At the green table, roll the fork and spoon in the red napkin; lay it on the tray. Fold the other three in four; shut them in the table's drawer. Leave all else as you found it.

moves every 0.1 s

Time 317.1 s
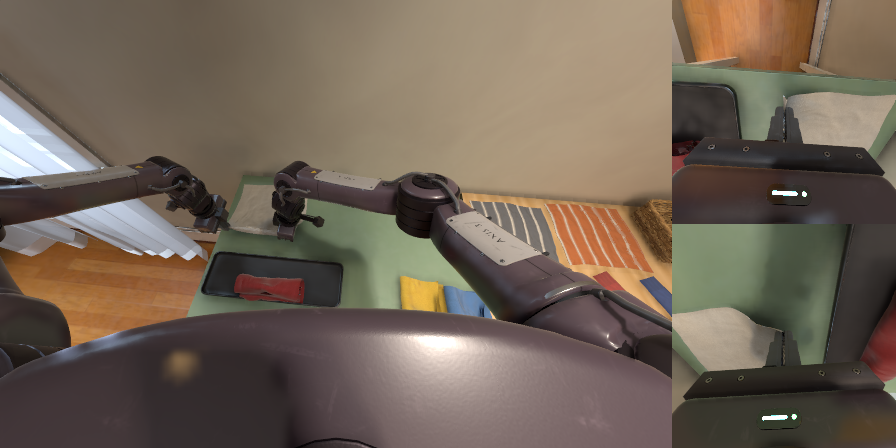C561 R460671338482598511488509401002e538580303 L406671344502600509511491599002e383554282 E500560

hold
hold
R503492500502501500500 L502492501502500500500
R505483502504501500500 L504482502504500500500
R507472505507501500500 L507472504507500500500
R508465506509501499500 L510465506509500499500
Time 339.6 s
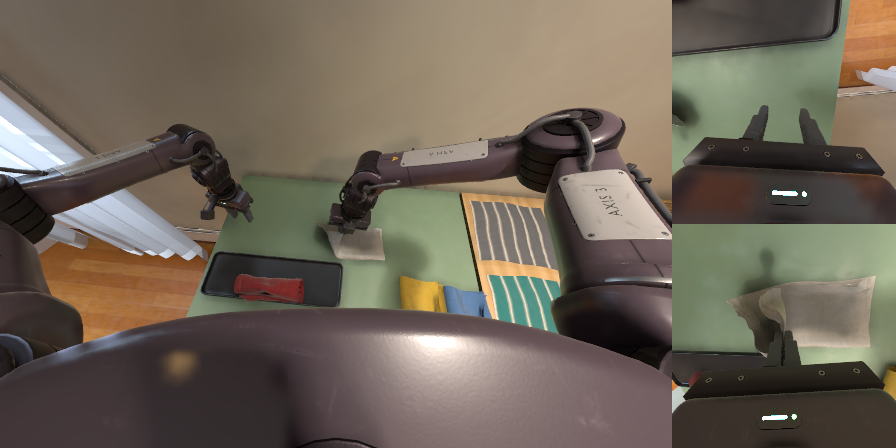C561 R505661334482598509598519489002e579555307 L424657345500600500404500528045e387561287 E500560

R508496498
hold
hold
hold
hold
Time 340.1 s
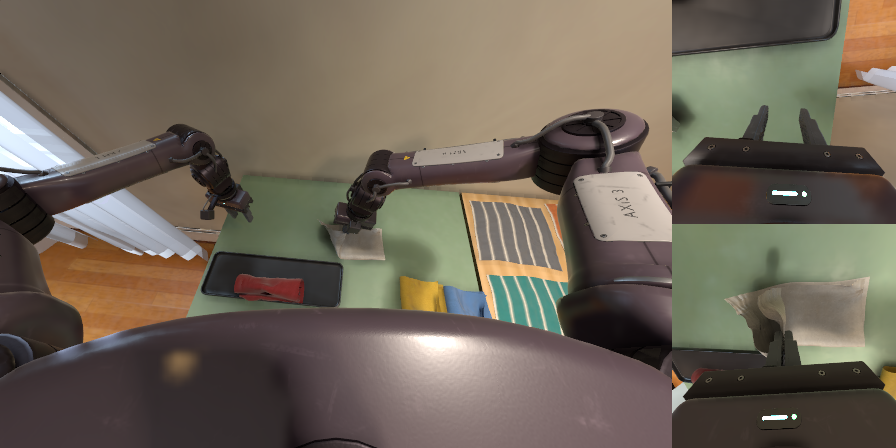C561 R507660334480598509597521490002e583555306 L424657345500600500404500528045e388561287 E500560

hold
hold
L501499499
hold
R504501499501500502500
R509504498501500504500
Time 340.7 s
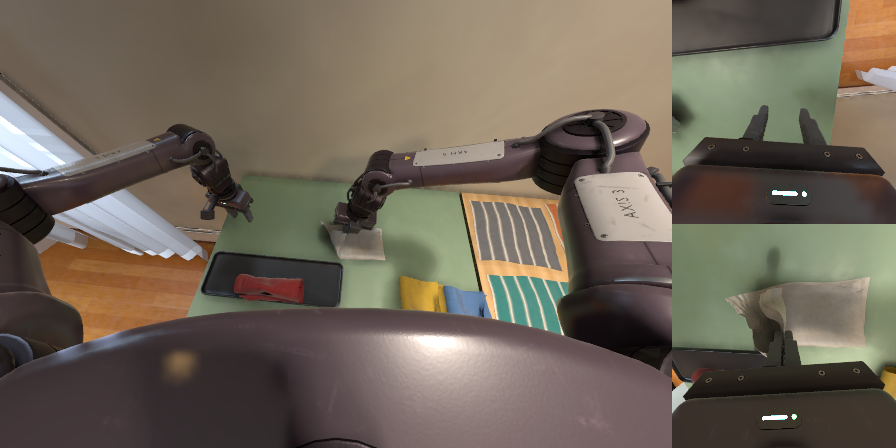C561 R508660334479597509597522490002e584555306 L424657345500600500404500528045e388561287 E500560

R515507497502500507500
R521510497502500510500
R525512497503500511500
R525512497503500512500
R521510497502501510500
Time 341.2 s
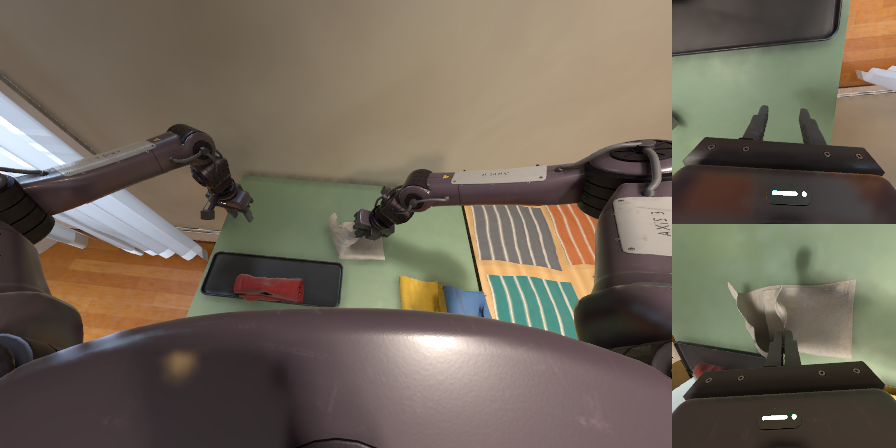C561 R519666333462592513592539491002e600559296 L424657345500600500404500528045e387561287 E500560

R516507498502501507500
R509504499502500504500
hold
hold
hold
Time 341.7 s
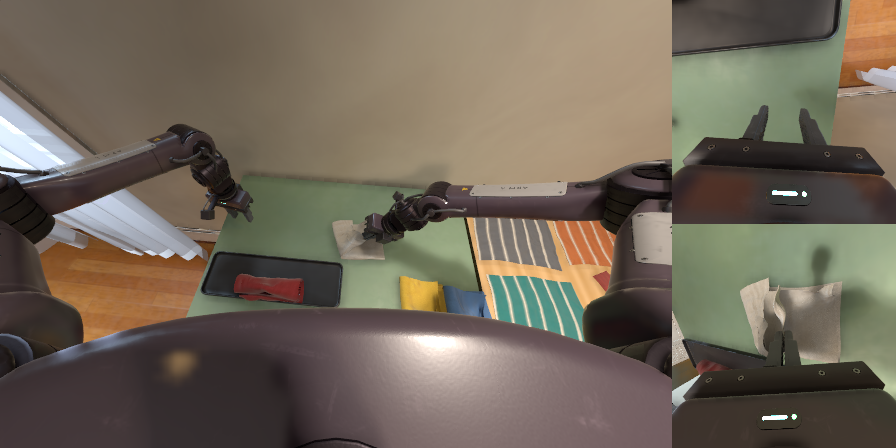C561 R523668333456589516589545491002e605561291 L424657345500600500404500528045e387561287 E500560

hold
hold
hold
R499499499
hold
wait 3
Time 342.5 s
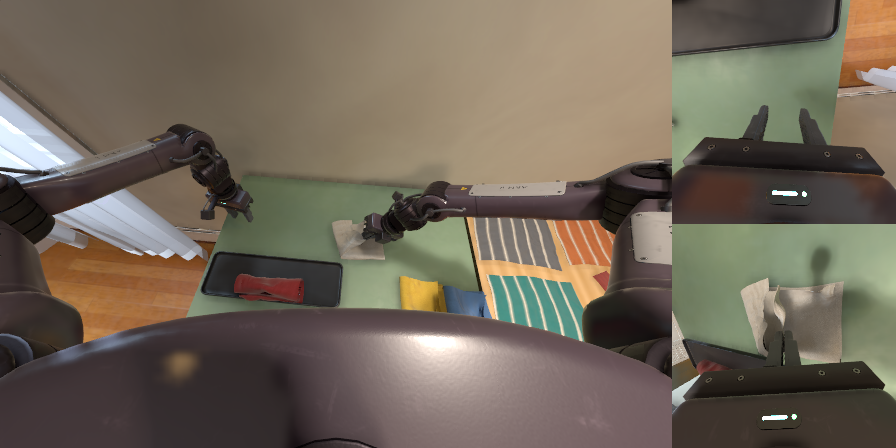C561 R523668333456589516589545491002e605561291 L424657345500600500404500528045e387561287 E500560

R501500499500500501500
R504503499500500502500
R507506498501501504500
R511511497501501506500
R515515496501502508500
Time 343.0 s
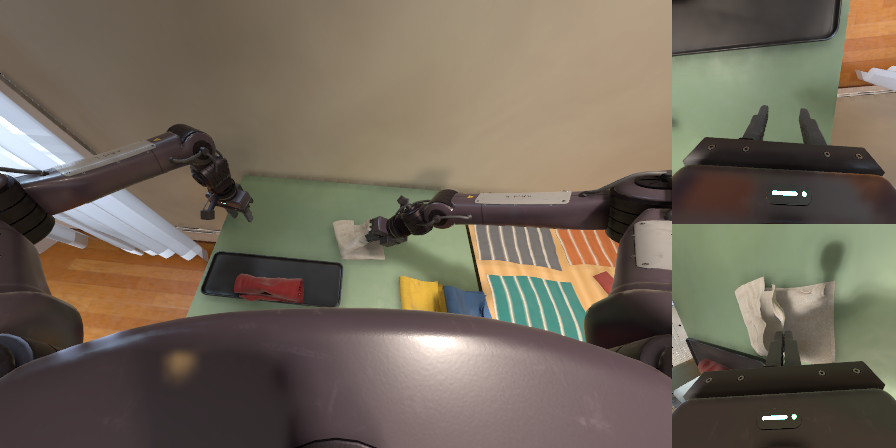C561 R526672332451585517585551491002e608563288 L424657345500600500404500528045e387561287 E500560

R516515496502502509500
R516514496502502509500
R513511497502501507500
R509507498501501505500
R504503499
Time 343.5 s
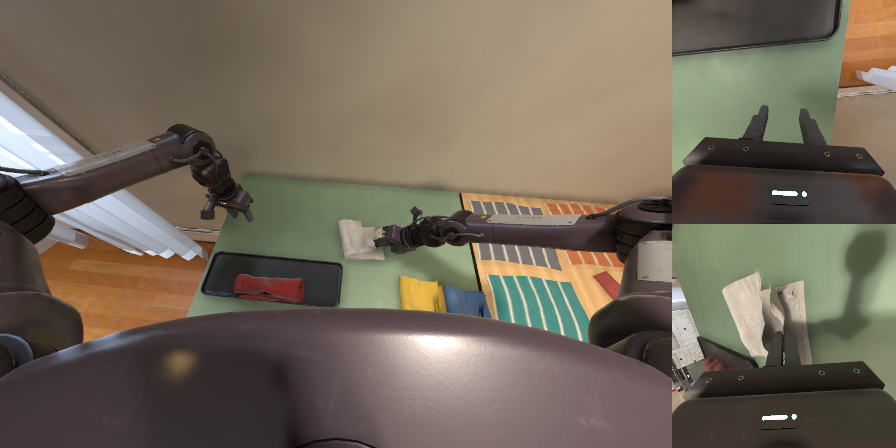C561 R533679331441578520578562490002e612568282 L424657345500600500404500528045e387561287 E500560

R501501499
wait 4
R500499499500500500510
R500499499500500500506
hold
hold
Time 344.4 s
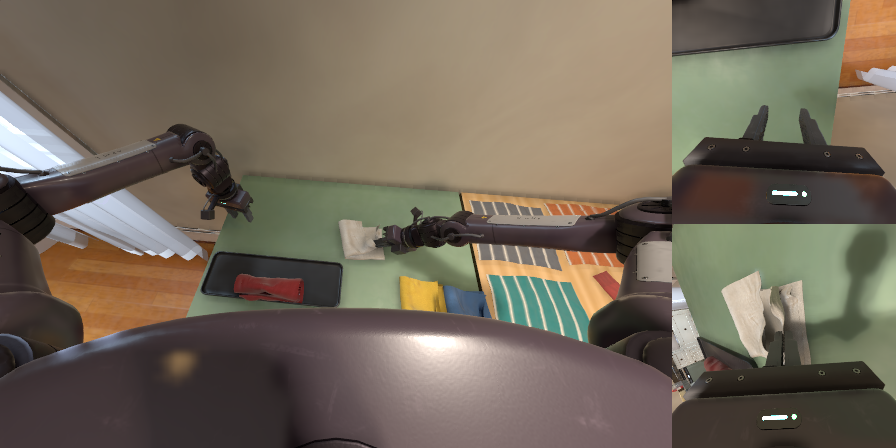C561 R533679331441578520578562490002e612568281 L424657345500600500404500528045e387561287 E500560

hold
hold
hold
hold
R500499500501500500508
hold
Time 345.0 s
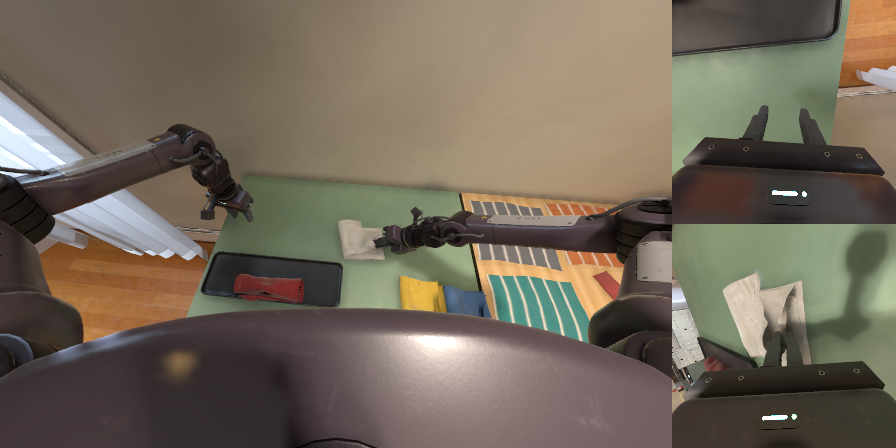C561 R533679331441578521578562490006e612568281 L424657345500600500404500528045e387561287 E500560

R500500499500500500500
Re497499504
hold
R500499499
R500499498
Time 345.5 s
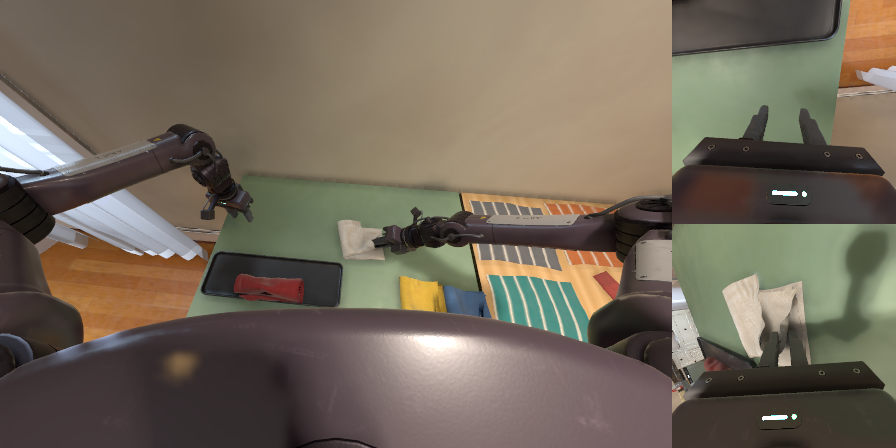C561 R533679331441578521578562490014e612568282 L424657345500600500404500528045e387561287 E500560

R500499496
R500499493
R500499490
R500499489
R499500487
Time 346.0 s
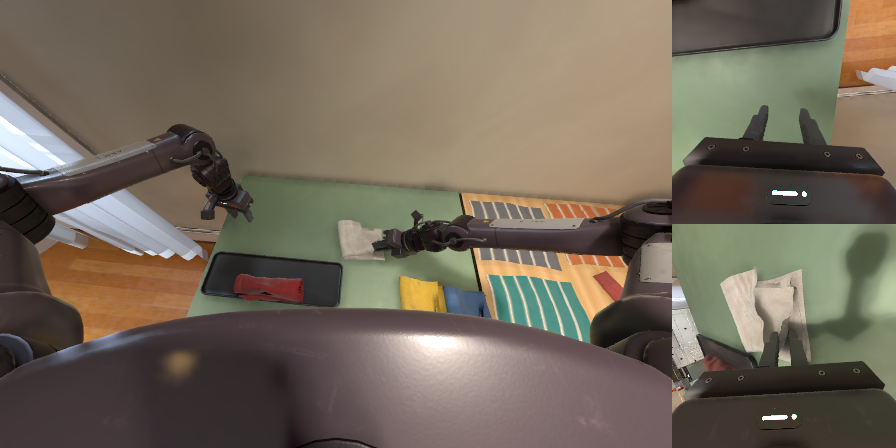C561 R533679327441578521578562490014e613568280 L424657345500600500404500528045e387561287 E500560

R499500487
R499499488
R500499490
R500500492
R500500495
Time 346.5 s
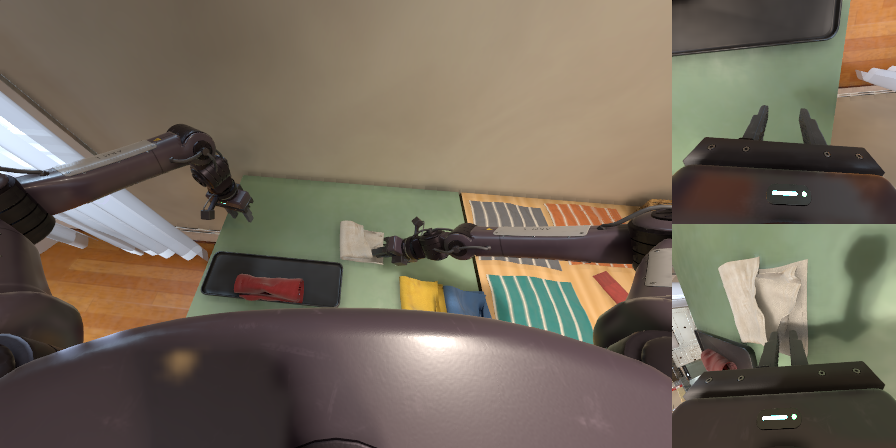C561 R532679322441578521578562490014e615568278 L424657345500600500404500528045e387561287 E500560

hold
hold
hold
R503496499
R506492499
R509489498500500501500
